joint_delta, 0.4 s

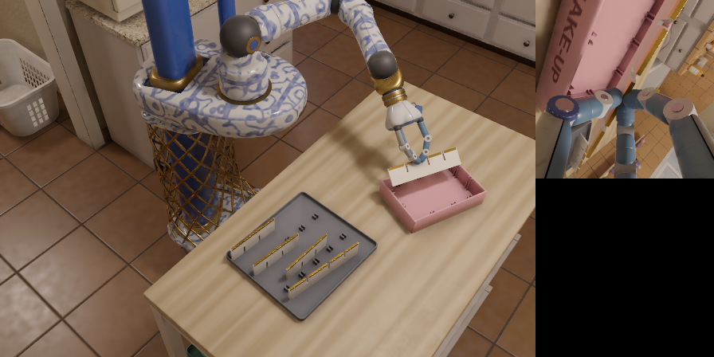R joints -66 90 -87 123 112 40 -26, 585 -86 107, 59 -50 -63, 47 -43 78, 0, tips 0 -11 146, 6 4 145, -5 4 146. Torso joints 574. Base. Camera 641 -1093 1085, -29 61 -74, 91 40 -2

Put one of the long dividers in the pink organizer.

R633393486373311625556505t500515492i482490487m518489486 B500500500
